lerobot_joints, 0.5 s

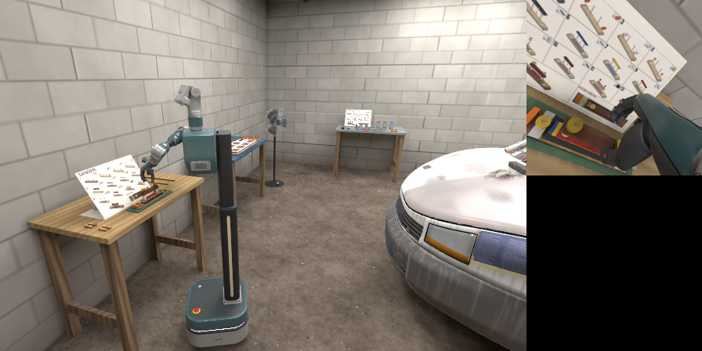R joints 75 70 -95 141 37 -93 106, 399 -225 142, -1 0 -100, 85 -52 -1, 48, tips 14 15 124, 24 78 126, 7 78 125, -10 40 66, -22 39 60. Torso joints 784. Base. Camera -120 1542 768, -12 -94 -33, -99 12 0
{"j1.pos": 75.4, "j2.pos": 69.6, "j3.pos": -95.3, "j4.pos": 141.3, "j5.pos": 36.7, "j6.pos": -92.8, "j7.pos": 106.2, "grip.pos": 50, "thumb_x.pos": 14.5, "thumb_y.pos": 15.3, "thumb_z.pos": 124.2, "index_x.pos": 24.1, "index_y.pos": 78.0, "index_z.pos": 125.5, "middle_x.pos": 6.5, "middle_y.pos": 78.3, "middle_z.pos": 125.3, "ring_x.pos": -9.9, "ring_y.pos": 40.3, "ring_z.pos": 66.1, "little_x.pos": -21.6, "little_y.pos": 38.6, "little_z.pos": 59.5, "t1.pos": 783.8, "forward.pos": 0.0, "left.pos": 0.0, "turn_left.pos": 0.0}

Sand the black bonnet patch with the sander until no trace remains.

{"j1.pos": 75.0, "j2.pos": 71.8, "j3.pos": -95.8, "j4.pos": 141.6, "j5.pos": 34.6, "j6.pos": -87.6, "j7.pos": 100.7, "grip.pos": 50, "thumb_x.pos": 14.6, "thumb_y.pos": 15.1, "thumb_z.pos": 124.2, "index_x.pos": 24.1, "index_y.pos": 78.1, "index_z.pos": 125.5, "middle_x.pos": 6.5, "middle_y.pos": 78.4, "middle_z.pos": 125.2, "ring_x.pos": -9.9, "ring_y.pos": 40.4, "ring_z.pos": 66.0, "little_x.pos": -21.2, "little_y.pos": 39.1, "little_z.pos": 59.3, "t1.pos": 783.8, "forward.pos": 0.0, "left.pos": 0.0, "turn_left.pos": 0.0}
